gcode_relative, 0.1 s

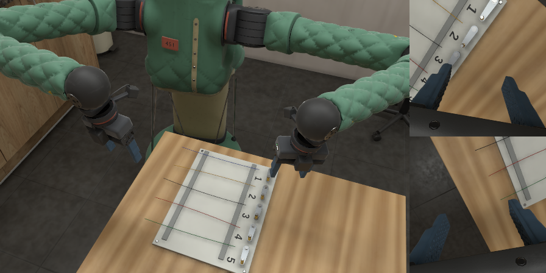R 732 12 1000, -10 17 -98, 34 93 12, 76. L 667 412 954, -11 -13 -99, -28 96 -9, 65. Base. Camera 1289 333 1679, -68 -15 -71, -22 98 1

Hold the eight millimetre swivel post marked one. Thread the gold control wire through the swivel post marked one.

T1 G91 G1 X-5.1 Y14.4 Z-5.2 A1.5 B1.4 C-3.4 S68.9
T2 G91 G1 X-2.1 Y-0.3 Z-3.3 A-1.0 B1.3 C2.8 S56.0
